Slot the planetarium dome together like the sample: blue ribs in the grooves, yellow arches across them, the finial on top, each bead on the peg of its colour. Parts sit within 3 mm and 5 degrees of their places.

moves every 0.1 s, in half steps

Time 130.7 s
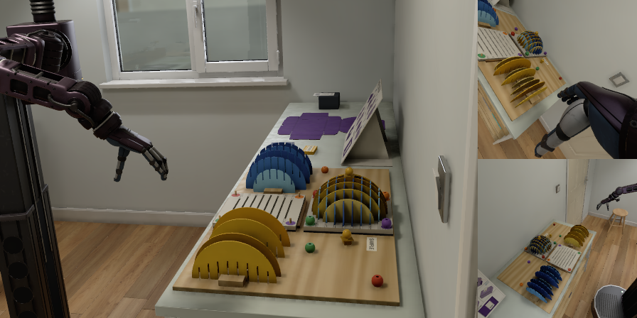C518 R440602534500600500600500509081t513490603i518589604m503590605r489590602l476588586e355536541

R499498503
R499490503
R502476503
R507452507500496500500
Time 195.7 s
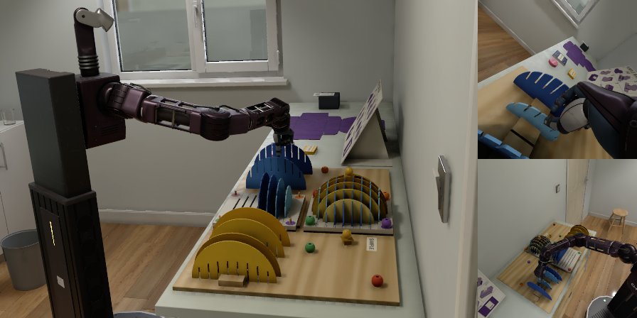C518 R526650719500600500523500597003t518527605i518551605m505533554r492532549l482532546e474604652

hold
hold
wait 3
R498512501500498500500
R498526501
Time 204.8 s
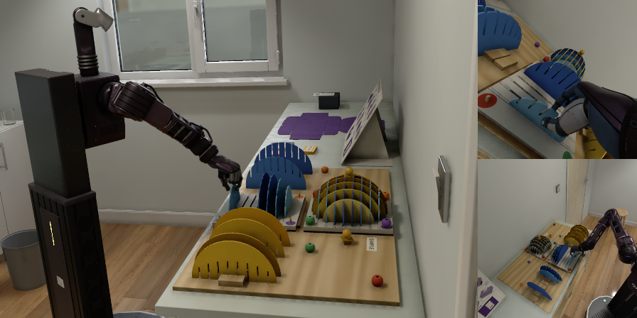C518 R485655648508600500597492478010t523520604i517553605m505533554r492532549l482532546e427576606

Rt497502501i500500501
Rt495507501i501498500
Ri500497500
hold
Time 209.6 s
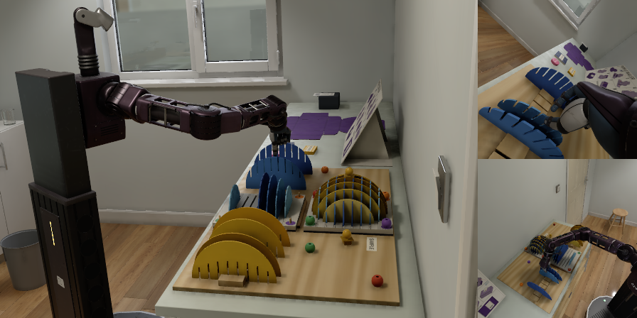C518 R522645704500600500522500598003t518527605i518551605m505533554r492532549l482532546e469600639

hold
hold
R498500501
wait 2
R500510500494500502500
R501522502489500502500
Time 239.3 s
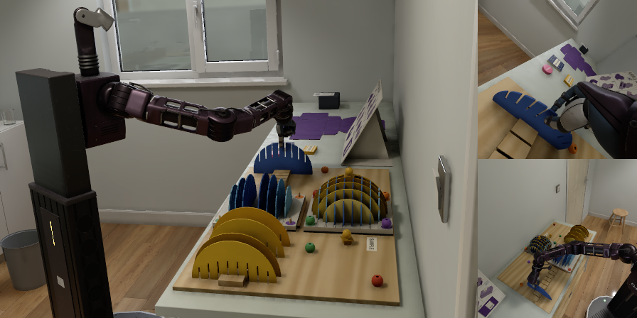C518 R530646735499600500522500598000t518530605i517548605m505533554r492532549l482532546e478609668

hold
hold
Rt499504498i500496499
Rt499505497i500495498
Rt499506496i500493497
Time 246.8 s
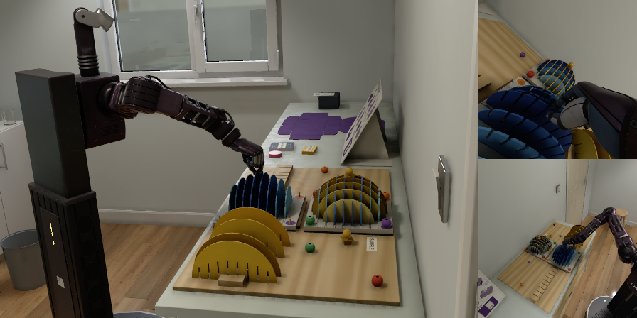C518 R503642645511599496596488476000t521535603i518547605m505533554r492532549l482532546e432572609

Ri499490496
R499498503t501506498i499487495
R499488503
R498478501499500503500
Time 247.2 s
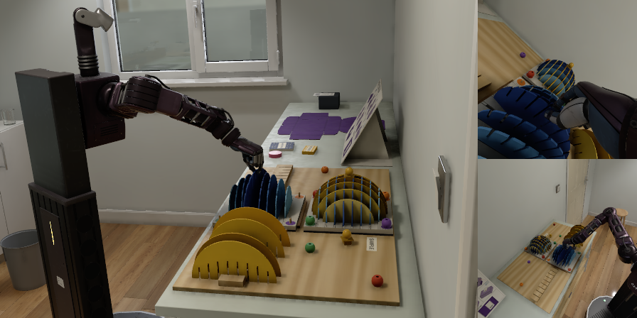C518 R503641645511599496596488476000t523534604i518545605m505533554r492532549l482532546e431572609

R500476500496500505500t498508497i499498499
R500480500494500506500t497508497i499497499
R498490501496500505500t496508497i498496498
Rt496507498i499492497
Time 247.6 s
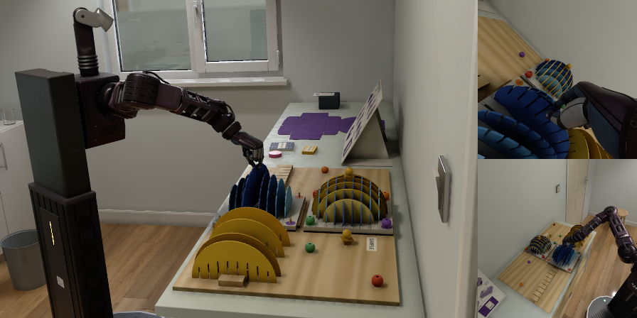C518 R503638645507600494597491477000t521536603i517547605m505533554r492532549l482532546e431569609

Ri499489496
Ri500487495
hold
hold
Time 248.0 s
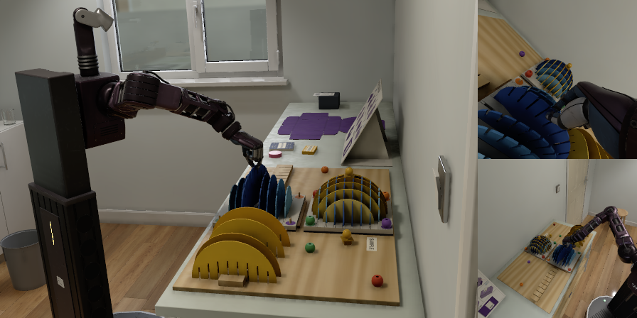C518 R502638645507600494597492477000t520534604i516545605m505533554r492532549l482532546e431569609

hold
hold
R499498503497496499500
R499498503497490499500
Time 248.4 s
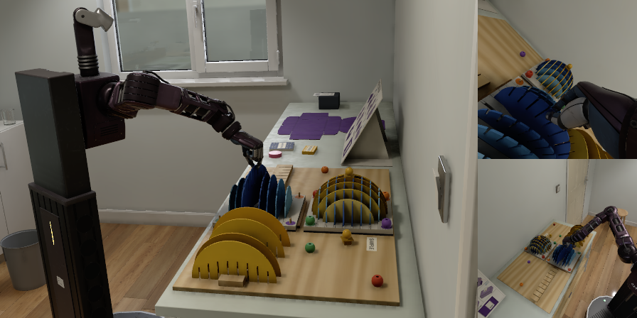C518 R503637645507599493597491479000t520534604i516545605m505533554r492532549l482532546e431569609

R499498503497488499500
R499500503500488500500
R499500503500490500500
R498498501497490499500
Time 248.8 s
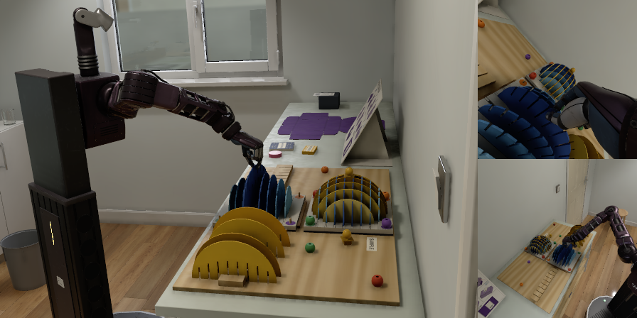C518 R503637645508599493599491487000t520534604i516545605m505533554r492532549l482532546e430568609

R498498501497488499500
R499500503498488501500
R499500503500488500500
R499498503499490498500
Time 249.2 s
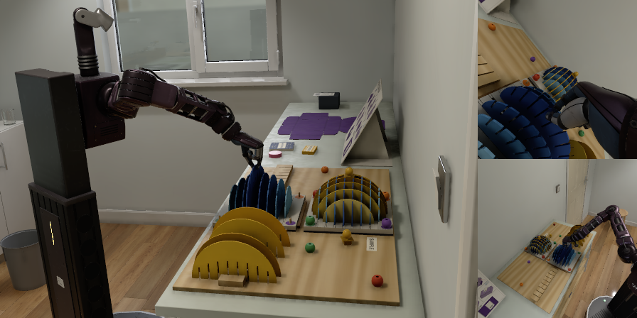C518 R503637645509599493599491496000t520534604i516545605m505533554r492532549l482532546e429567609

R499498503499494498500
hold
hold
hold
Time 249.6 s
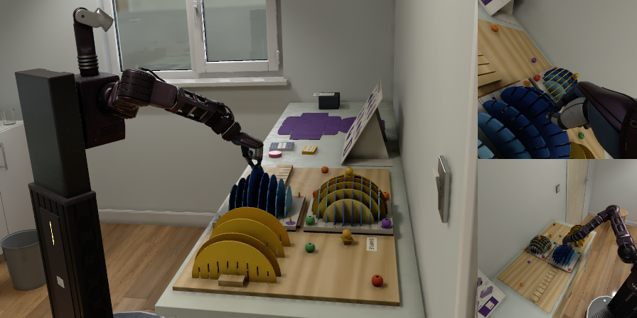C518 R503637645510599492599490498000t520534604i516545605m505533554r492532549l482532546e428567609

hold
hold
hold
R499500503501498502500
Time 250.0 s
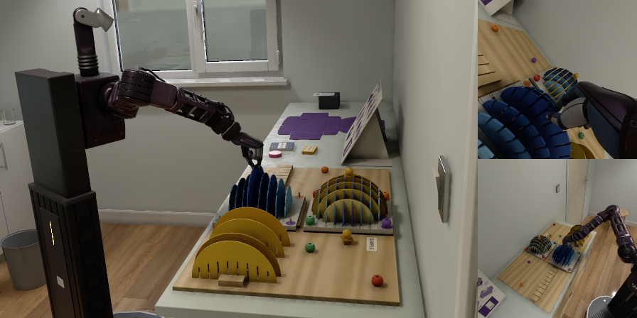C518 R503637645509599492600490498000t520534604i516545605m505533554r492532549l482532546e428567609

R499504503502496503500
R499506503502496503500
R498506501502496503500
R498506501502494503500
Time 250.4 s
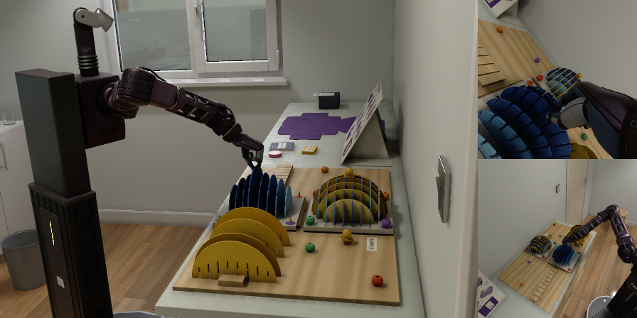C518 R503639645507600495600493501000t520534604i516545605m505533554r492532549l482532546e428567609

R501508502501494502500
R499508503503496501500
R499506503
R498506501
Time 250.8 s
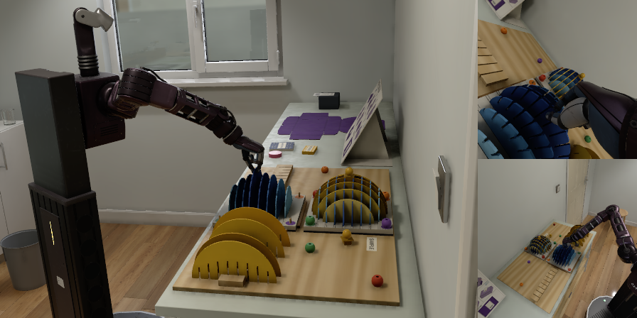C518 R503640645507600496600494503000t520534604i516545605m505533554r492532549l482532546e428567609

R499508503
R501508504
R500506507503500498500
R500504507506500498500
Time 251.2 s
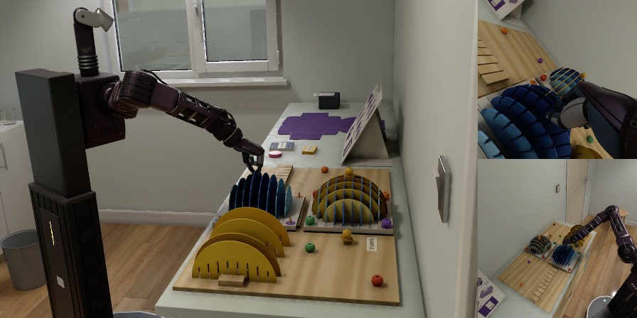C518 R503642645507600498600493503000t520534604i516545605m505533554r492532549l482532546e429568609

R498504501508500497500
R498506497507500496500
R498508497
R499510498
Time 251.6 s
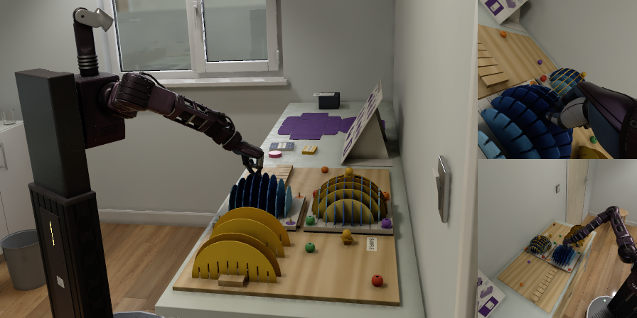C518 R503644645509600502600491503000t520534604i516545605m505533554r492532549l482532546e427570608

R498510501497500499500
hold
R499502503
R499500503
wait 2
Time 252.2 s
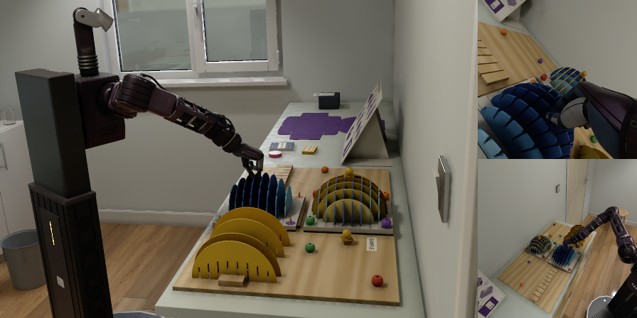C518 R503645644510600501599490503000t520534604i516545605m505533554r492532549l482532546e428571608

hold
Rt501493501i500505500
Rt502488500i499508500
Rt502485500
Rt500493500i500504500
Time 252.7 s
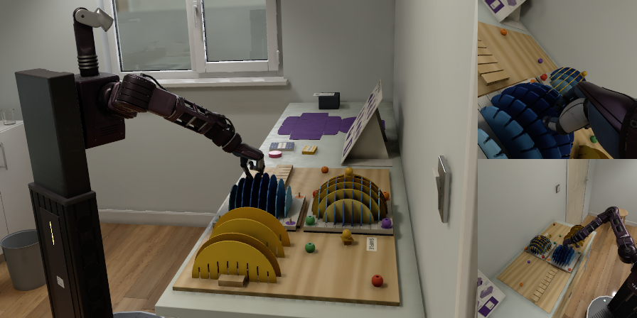C518 R503645644510600501599490503006t521524604i515551605m505533554r492532549l482532546e428571608

Rt498502500i501499500
Rt496508501i502497500
hold
hold
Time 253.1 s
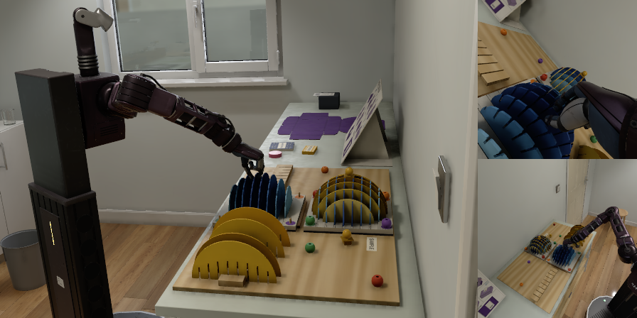C518 R502645644510600501599490503000t518530605i517549605m505533554r492532549l482532546e428571608

hold
Ri500500501
hold
hold
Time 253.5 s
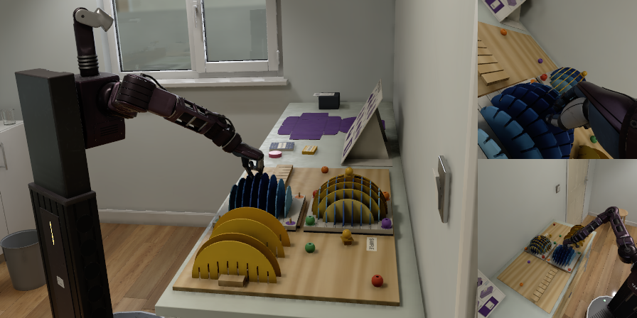C518 R503645644510600501599490503000t517531605i517549606m505533554r492532549l482532546e428571608

hold
R499480503
R499456503
R498424501
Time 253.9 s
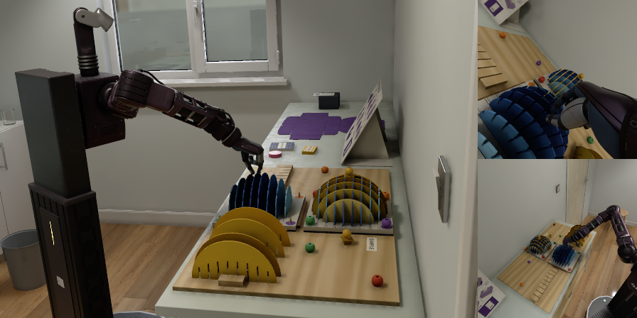C518 R503639644510600501599490503000t517531605i517549606m505533554r492532549l482532546e426568608

R499396503e471436514
R499392503
R499408503
R501434504
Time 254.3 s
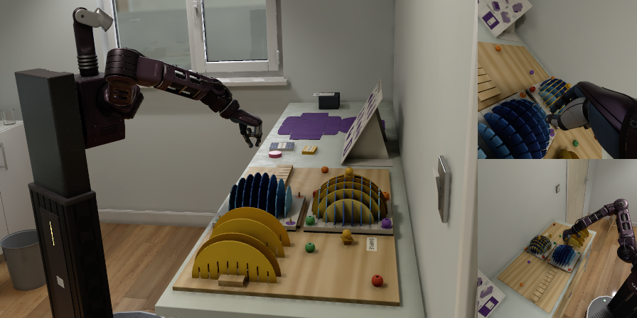C518 R502618644510600500599490503000t517531605i517549606m505533554r492532549l482532546e420554612

R501460504
R501482502
hold
R499500503
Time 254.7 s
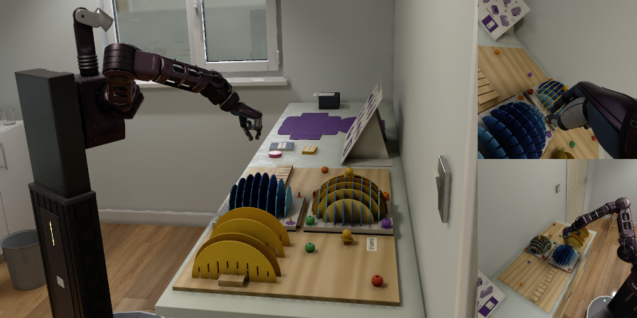C518 R503614644510600501599490503000t517531605i517549606m505533554r492532549l482532546e419551613

hold
hold
hold
hold
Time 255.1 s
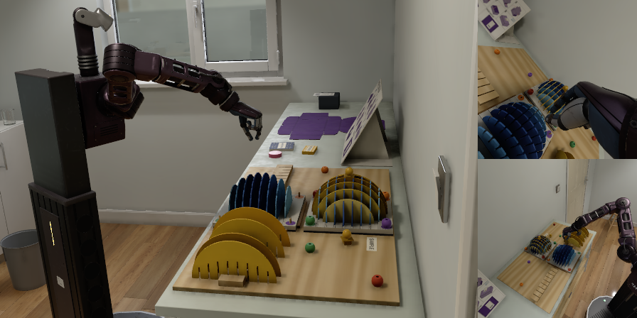C518 R503614644510600501599490503000t517531605i517549606m505533554r492532549l482532546e419551613

hold
hold
hold
R500504507500498500500e504510495
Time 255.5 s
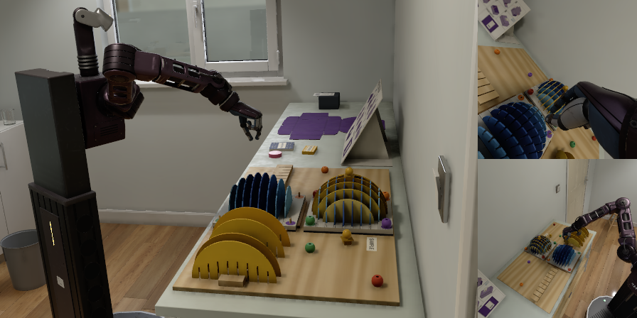C518 R503614644510600501599490503000t517531605i517549606m505533554r492532549l482532546e419551613

R506512517501492502500e516530487
R516522535502484506500e534554483
R524528556503474508500e554576484
R531526580502464506500e567590490
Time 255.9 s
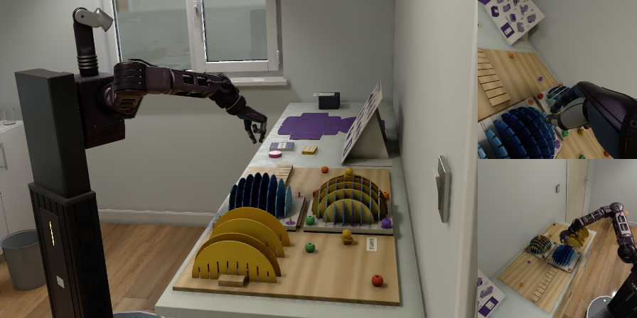C518 R506619653505600504598494518000t517531605i517549606m505533554r492532549l482532546e425562610

R532516601501456504500e580596503
R529502617499448503500e592594521
R522486622498446501500e589574535
R514472620496446498500e583556544
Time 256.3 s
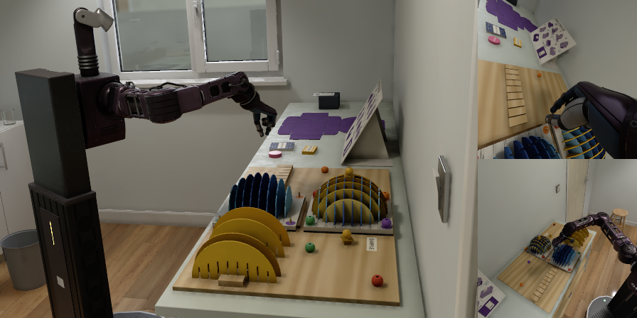C518 R512619677502600504585496553000t517531605i517549606m505533554r492532549l482532546e443580613

R506466601496452493500e567534545
R501466575496464493500e551520538
R497478543498480497500e529512522
R496490517501492497500
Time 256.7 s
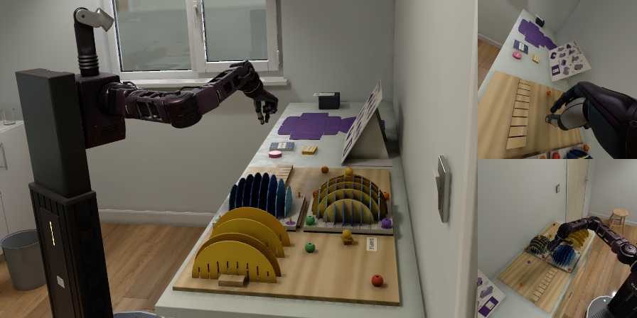C518 R513613691505600502570495571000t517531605i517549606m505533554r492532549l482532546e455586621

hold
R497500499500500500500
R498500501
hold
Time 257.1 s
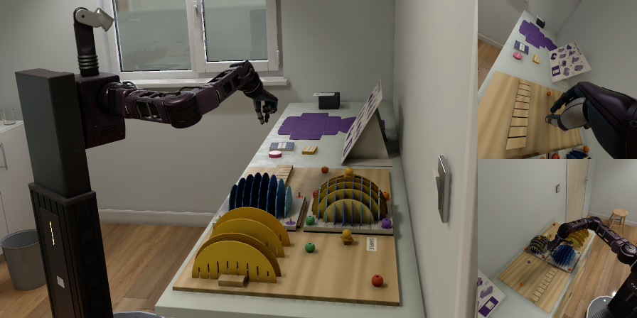C518 R513613691505600502570495571000t517531605i517549606m505533554r492532549l482532546e455586621

B499498499
B495494498
B489487496
B482479493
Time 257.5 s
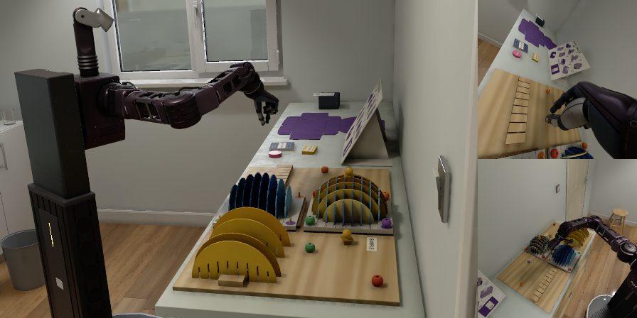C518 R514613685505600502571495570000t517531605i517549606m505533554r492532549l482532546e455586617

B476472491
B471466489
B467461487
B464457485
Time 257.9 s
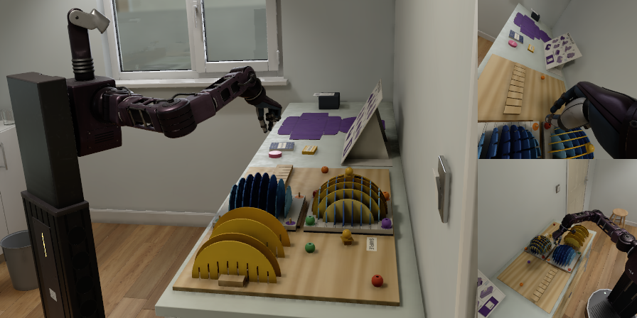C518 R515613659505600502573495568000t517531605i517549606m505533554r492532549l482532546e454586596

B460453484
B458450483
B456448483
B456448483
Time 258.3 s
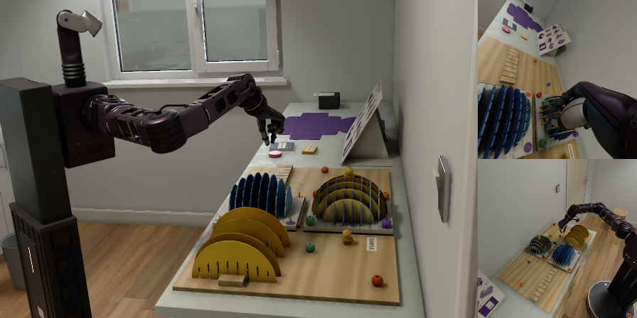C518 R514613622505600502577495564000t517531605i517549606m505533554r492532549l482532546e450586564

B455447482
B456449483
B458451484
B461454485
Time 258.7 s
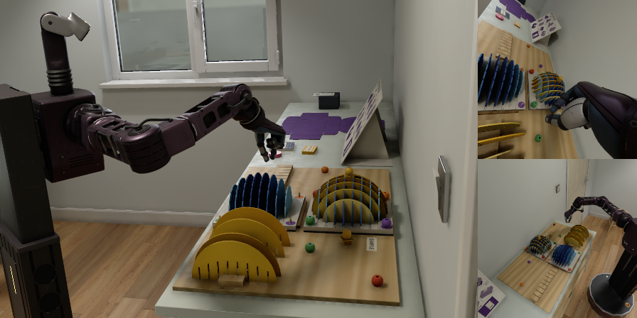C518 R512613585505600502580495560000t517531605i517549606m505533554r492532549l482532546e445586530

B464458485
B467462487
B473468489
B478473491
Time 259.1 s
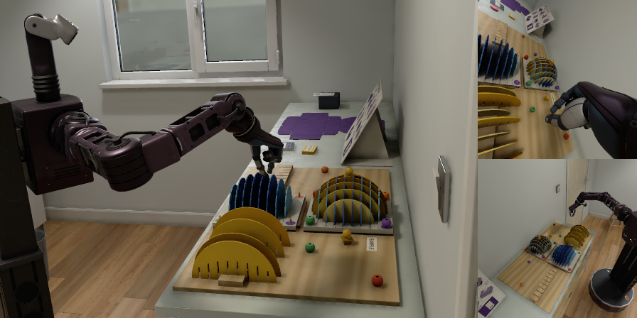C518 R509613559505600502582495557000t517531605i517549606m505533554r492532549l482532546e440586505

B483479493
B489487496
B495494498
hold
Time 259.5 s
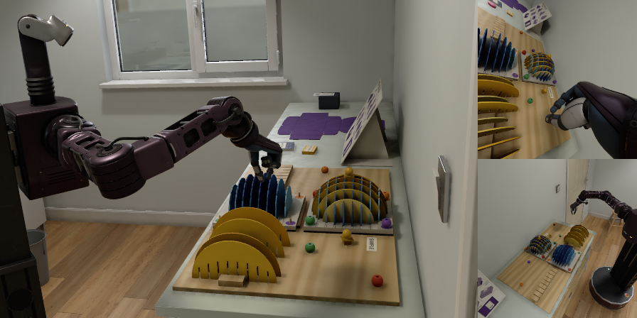C518 R508613551505600502583495556000t517531605i517549606m505533554r492532549l482532546e438586495

hold
hold
hold
hold
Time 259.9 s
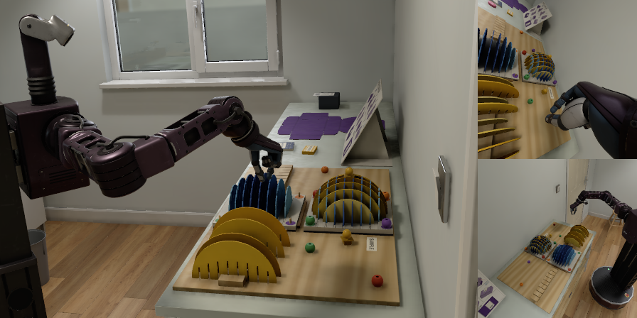C518 R508613552505600501583495556000t517531605i517549606m505533554r492532549l482532546e438586496

hold
hold
hold
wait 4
R494510506500494500500
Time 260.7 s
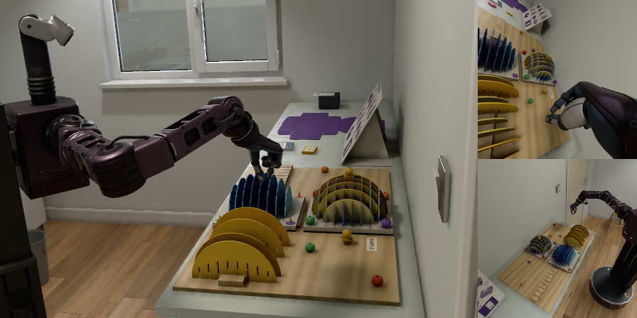C518 R508613552505600501583495556000t517531605i517549606m505533554r492532549l482532546e438586495

R487524513498486501500
R478544524498472501500
R470564531499460503500
R465576537498454504500
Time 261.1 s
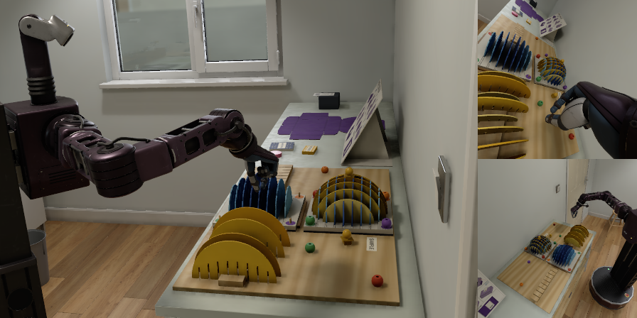C518 R504622556504600502571496571000t517531605i517549606m505533554r492532549l482532546e437586495

R461582540497450502500
R461582542497448502500
R461580540498450504500
R467568533499458503500
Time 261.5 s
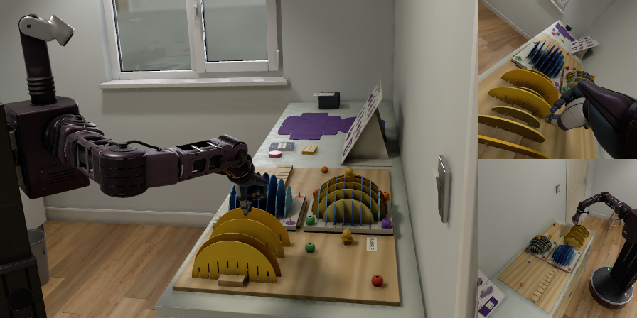C518 R496640565501600500540499592000t517531605i517549606m505533554r492532549l482532546e441588497

R476552525499468503500
R483534518498478501500
R489520512500486500500
R493510507
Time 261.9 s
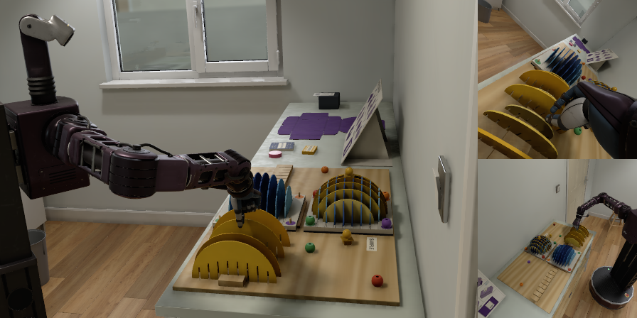C518 R492648568500600500523500597000t517531605i517549606m505533554r492532549l482532546e444589499

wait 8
R498498501
hold
hold
R497500502
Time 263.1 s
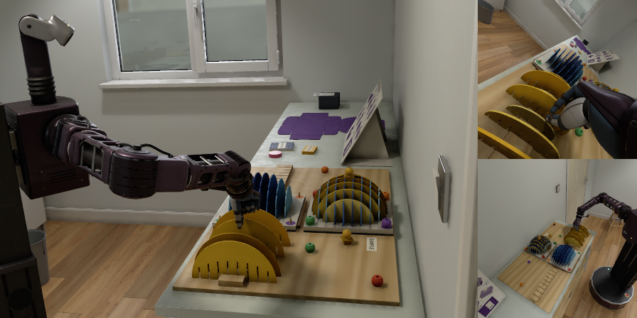C518 R492648569500600500522500597000t517531605i517549606m505533554r492532549l482532546e444589499

hold
R498500501
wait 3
Rt500496500i500502500
hold
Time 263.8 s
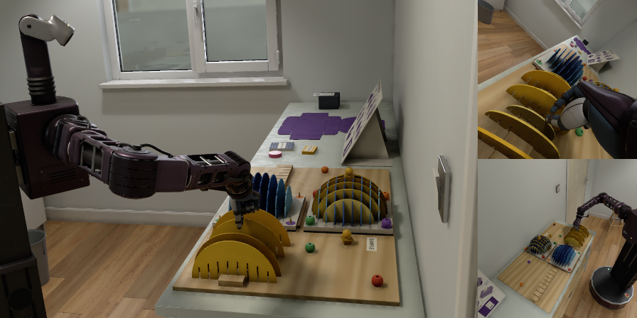C518 R492649568500600500522500597000t517530605i517550606m505533554r492532549l482532546e444589499

hold
hold
Rt501499500
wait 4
R498512501
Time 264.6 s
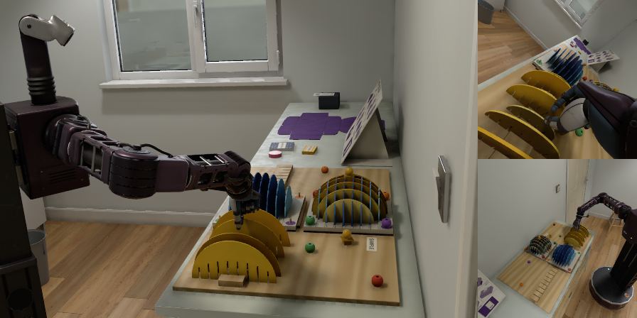C518 R492649569500600500522500597003t518527605i517551606m505533554r492532549l482532546e444589499

R499526503
R499536503498498501500
R499540503
R498536501
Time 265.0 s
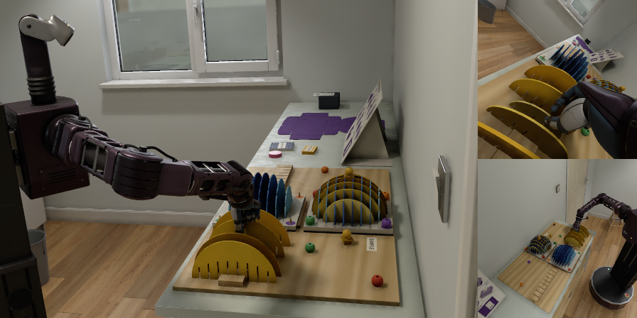C518 R492656569499600500522500598003t518527605i517551606m505533554r492532549l482532546e446591501

R498526501
hold
R498504501
hold
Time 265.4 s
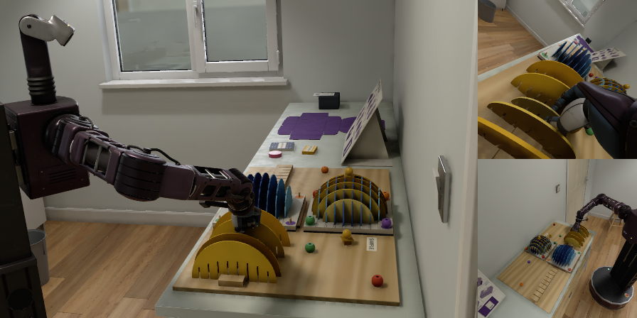C518 R492659568500600500522500598003t518527605i517551606m505533554r492532549l482532546e447591501

hold
R499498503t500507499i500495499
Ri500493498
hold
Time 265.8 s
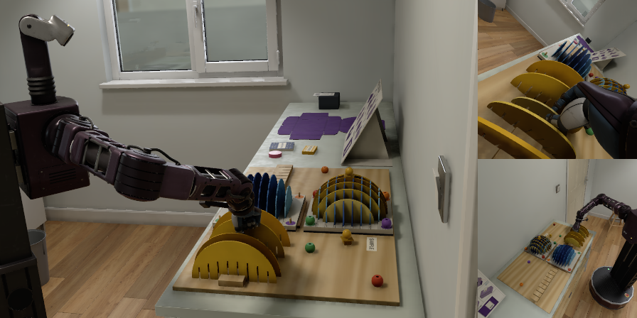C518 R492659569500600500522500598000t518532604i517546605m505533554r492532549l482532546e447591501

hold
Rt500503500i500496500
Rt499504499i500493499
Rt499506499i500492499
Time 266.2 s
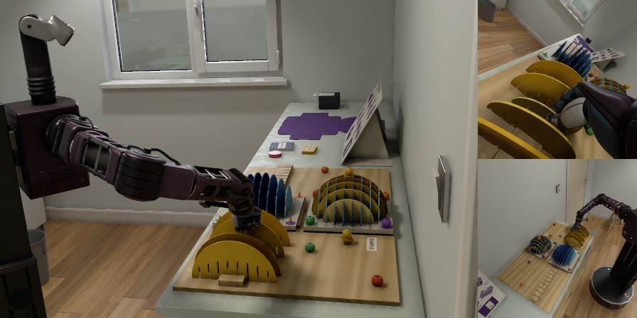C518 R492659569500600500522500598000t518532605i518544605m505533554r492532549l482532546e447591501

Rt499507498i500491497
R498500501t499508497i499492496
Rt499510496i500499499
hold
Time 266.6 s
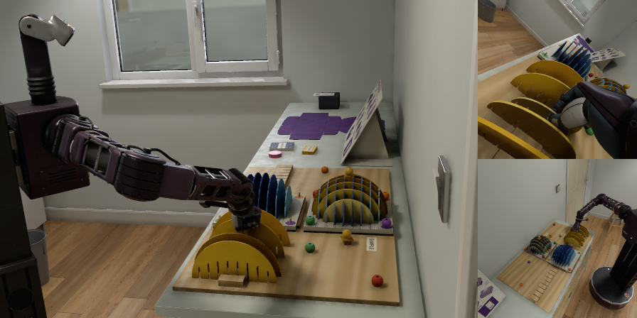C518 R492659569500600500522500598000t517534604i518545606m505533554r492532549l482532546e447591501

hold
R498482501
R498460501
R499428503502500499500
